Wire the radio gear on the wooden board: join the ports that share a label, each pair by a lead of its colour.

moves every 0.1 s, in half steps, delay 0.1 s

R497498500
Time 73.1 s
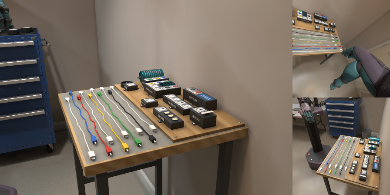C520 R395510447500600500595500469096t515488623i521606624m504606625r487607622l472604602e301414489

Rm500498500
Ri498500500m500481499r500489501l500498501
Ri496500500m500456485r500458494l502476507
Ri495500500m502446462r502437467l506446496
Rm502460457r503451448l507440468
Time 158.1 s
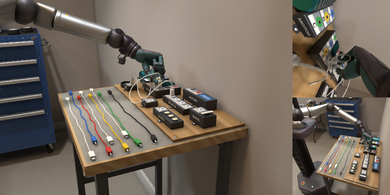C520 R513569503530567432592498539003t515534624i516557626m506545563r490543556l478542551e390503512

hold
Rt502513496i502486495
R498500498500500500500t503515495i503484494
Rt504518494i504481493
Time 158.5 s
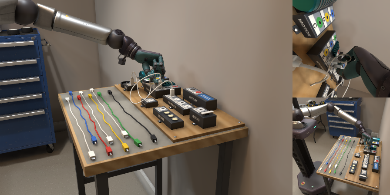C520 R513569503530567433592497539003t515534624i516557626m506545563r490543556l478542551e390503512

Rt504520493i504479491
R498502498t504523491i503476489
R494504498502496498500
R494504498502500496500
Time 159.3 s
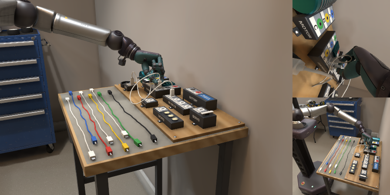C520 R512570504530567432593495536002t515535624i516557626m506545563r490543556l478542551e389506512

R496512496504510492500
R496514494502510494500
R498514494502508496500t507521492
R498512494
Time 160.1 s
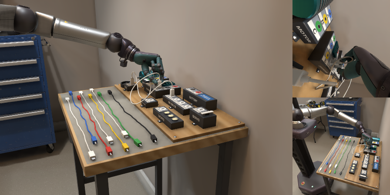C520 R512570504530567432595489531001t513536624i516558626m506545563r490543556l478542551e388511512

R497514488510500495500
R497514488506508496500t510521492e494530496
R498514492504510498500e500530496
Re504522498
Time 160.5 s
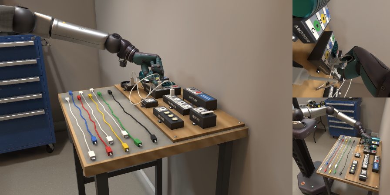C520 R512570504532569434594485530001t513536624i516558626m506545563r490543556l478542551e387512512

hold
hold
hold
hold
R500510492496494508500
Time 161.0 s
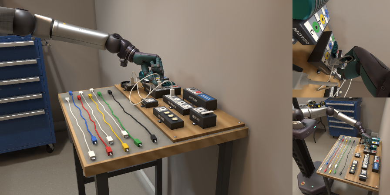C520 R512570504531569434595484528001t514535624i516558626m506545563r490543556l478542551e386513512

R500506494495488514500
R500502494493482520500
R500500496493480522500t506516495i503481493
R500500498495484516500t501506498i501494498
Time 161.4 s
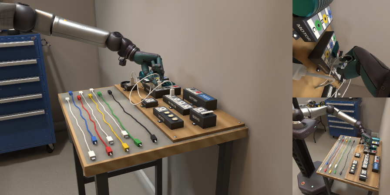C520 R512570504530569434593492535001t516535624i516558626m506545563r490543556l478542551e388509512

R500502496t499499500i500501500
R500502496500496504500t499497500i500503500
Rt499495500i499504500
Rt500493500i499507499m500499505r500498504l500498504
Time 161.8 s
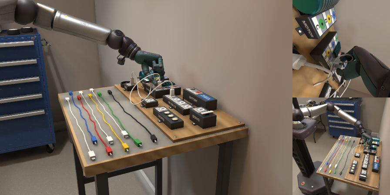C520 R512571504530570435592498540006t515532624i516561626m506545563r490543556l478542551e390503512

Rt500496500i499505499m500499504l500499503
R498498498t501499500i500502499m500499507r500498507l501498506
R498498498502500500500m500500504r500500504
R500490496510500505500i500499500m500501504r500500504l500500503
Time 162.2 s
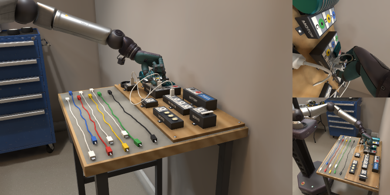C520 R512571504530570435592498540012t515528624i515566625m506544569r490541562l479539556e390502512

R500482494521500511500m500500502l500500502
R500474492527500514500m500500502r500500502l500500502
R499472490531500516500m500500502
R500470492533500516500m500500502r500499501
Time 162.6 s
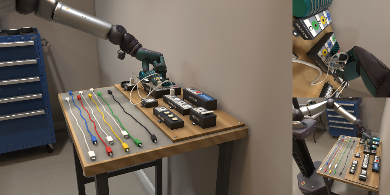C520 R512568503526578443592499540011t515528624i515565625m506544572r490541565l478539559e393494511

R500470492531500516500m500500502r500499501
R500478496523500513500
hold
hold
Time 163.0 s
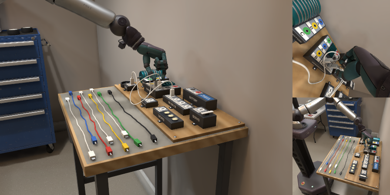C520 R512565503519588456592500540011t515528624i515565625m507544574r490540566l478539559e400477505

hold
R498498496
hold
R500500494t500502500i500497500
R502506494t501509498i502490497m500500498r500500498l501500498
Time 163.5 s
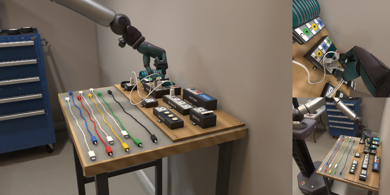C520 R512565503518588457592500540011t515528624i515565625m507544574r490540566l478539559e401475504

R504508492t500504499i501495499m499500500r499500500l501500500
Rt499498501i499503501m500500501r500500501
Rr500500501l500500501
Ri499504501m500500501
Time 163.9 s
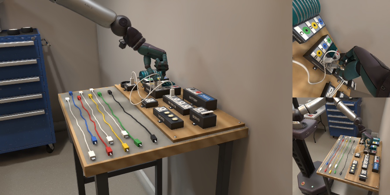C520 R512566503518588457592500540006t515531624i515562625m506544574r490540566l479539559e402475504

Rt500505500i501495500
Rt500506500
Rt500506500i500494500
Rt500505500i500495500
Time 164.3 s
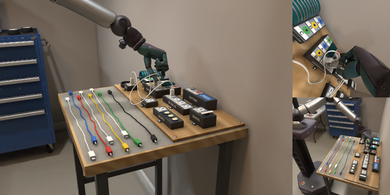C520 R512566503518588457592500540002t515535624i516559626m506544574r490540566l479539559e402475504

Rt500505500i500495500
Rt500505500i501494500
Rt501504499i501495499
R500498498502500500500t502515495i503484494m500500498r500501498l500500498
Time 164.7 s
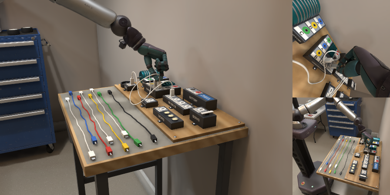C520 R512566503518588457592500540000t515538625i516555627m506544574r490540566l479539559e402475504

Rt503524490i505475489m500500497r500500497
Rm500500497r500500497l501500497
R498500496t501515495i502485494m500500497r500500497
R498502494500500498500i503485494m500500497r500500497l501501498
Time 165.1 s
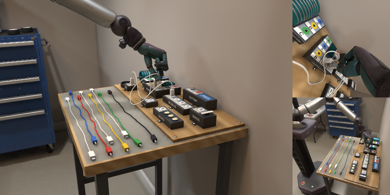C520 R512566503518589457592500540000t515539625i516553626m506544571r490540563l479539557e402475504

R498506494502500496500m500500497r500500497l500500498
R498506494t502516494i503483494m500500497r500500497l500500498
Rt502519493i503480492m500500497l500500498
Rt502522491i503477490m500500497r500501497l500501498
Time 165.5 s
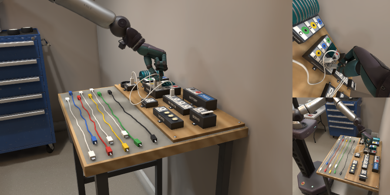C520 R512566502520588458592498540000t514539625i517554626m506544567r490540559l479540554e402475504

Rt504525489i505475488m500500497l500501498
Rt504528488i505472487m500500497
Rt505530486i506470484m500501498r499501499l500501499
R496508496500500500500l500501499
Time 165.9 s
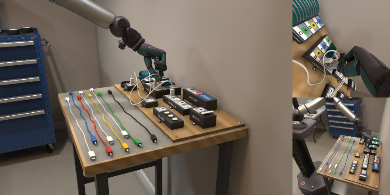C520 R513566502520588458592498540000t514540625i517553626m506544564r490541557l478541552e402475504

R494512494500500498500r500501499
R492516495502496496500r500502499
R492522493504488494500
R492524493
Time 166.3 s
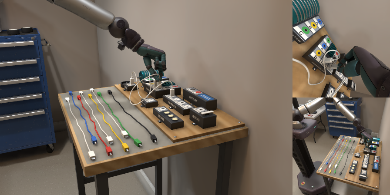C520 R512566502523588459591495541000t513540624i516553626m506545563r490543556l478542551e401475505

R492526493502500496500
R492524493500510500500
R492524495500510500500
hold
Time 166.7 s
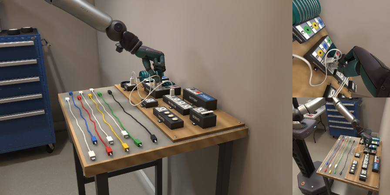C520 R512567503526588460591492541000t512540624i516553626m506545563r490543556l478542551e400475505

hold
hold
R496512492
R496506494500500502500t507529487i506470485
R496504494500500500500t505520491i504479490m500500502r500499502l500499501
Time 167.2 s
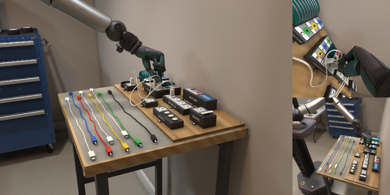C520 R512567503526588460591491540000t512540624i516553626m506545563r490543556l478542551e399477506

R498500494t504504498i501496497m500499507r500499504l500499503
R498498496t503492500i499507499m500500508r500497507l501497506
R496492498t503491500i499509499m500499508r500498507l501498507
R493478508t503490501i499508500r500499505
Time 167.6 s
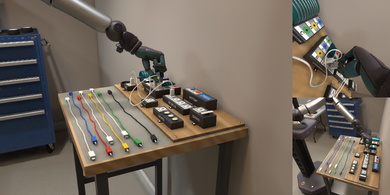C520 R512567502526588460591491540000t514537624i516557625m506544570r490541562l478539556e399477506

R485458521502500500500t501495500m500500502
R472432528506498502500t500499500i500501500m500500501r500500502
R454414527510498505500t499499500i499501500
R425420517521498513500i500501500
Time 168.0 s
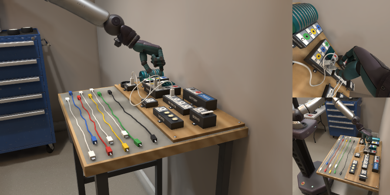C520 R509560506526589462591491540008t515530624i516563625m506544574r490540566l479539559e396474506

R402440502531498518500
R389466493539498522500
R389484489544498523500
R393496493544496523500
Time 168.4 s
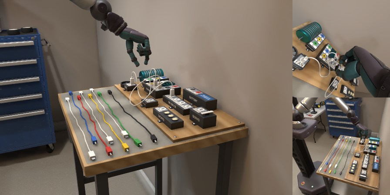C520 R494552508518596478591492540009t515529624i516564625m506544574r490540566l479539559e391452496

R397502494544496525500
R400506498544498525500
R404510502544498523500
R406516508544498523500
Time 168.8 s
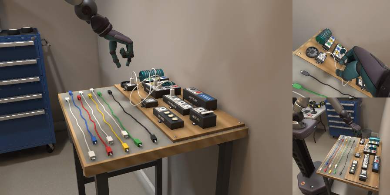C520 R477553508504600502592495539009t515529624i516564625m506544574r490540566l479539559e401433473

R411524514546498523500
R413532519546498523500
R413542525548498525500
R416554531548500525500
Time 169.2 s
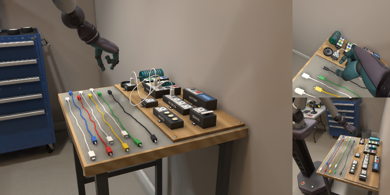C520 R460558512491596528592497540009t515529624i516564625m506544574r490540566l479539559e422432447

R418566535546500525500
R430574534541500522500
R444576531533500518500
R461568524523500513500
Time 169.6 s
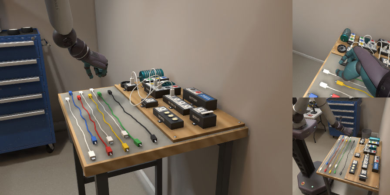C520 R448569518480585549592499540009t515529624i516564625m506544574r490540566l479539559e443450438

R477556517
R487536509
hold
R496506500
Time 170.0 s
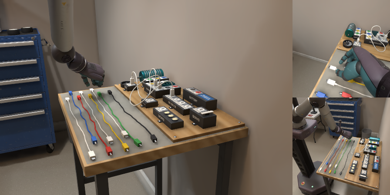C520 R445576521477582553592500540009t515529624i516564625m506544574r490540566l479539559e449460438

hold
hold
hold
R497512510500502498500
R491526523
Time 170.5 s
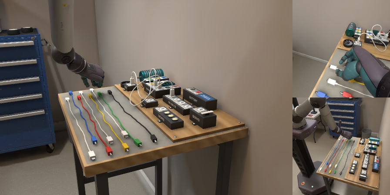C520 R445577521477582553592500539009t515529624i516564625m506544574r490540566l479539559e449461438

R490534529
R489534525500502500500
R493526514
R494520506
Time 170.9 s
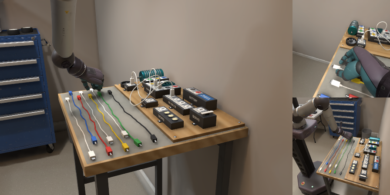C520 R444582525478582553592500538009t515529624i516564625m506544574r490540566l479539559e450466444

hold
hold
hold
Rt500505500i500497500
hold
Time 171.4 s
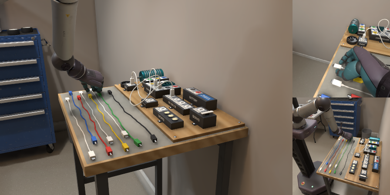C520 R443583526478582553592500538009t515530624i516564625m506544574r490540566l479539559e451468445

Ri500496500
R500502500t499506500i500496501
Ri500496500
Rt499507500i501494500
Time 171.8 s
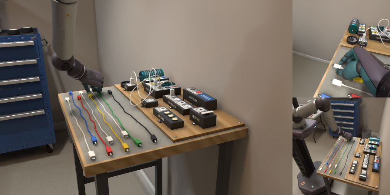C520 R443583526478582553592500538005t516532625i516560626m506544574r490540566l479539559e451468445

Rt499508498i501494498r500500499
Rt500516494i502486494m500500497r500500497l500501498
Rt501524490i504479490l501500497
Rt502526489i504479491m500500497r500500497l501501497
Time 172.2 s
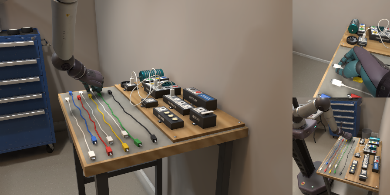C520 R443583526478582553592500538003t516533626i516557625m506544574r490540565l479539559e451468445

Rm500500497r500500497l501501498
Rt501525490m500500497r500500497l500500498
Ri504478491m500500497r500500497l500500498
Rm500500497r500500497l500500498
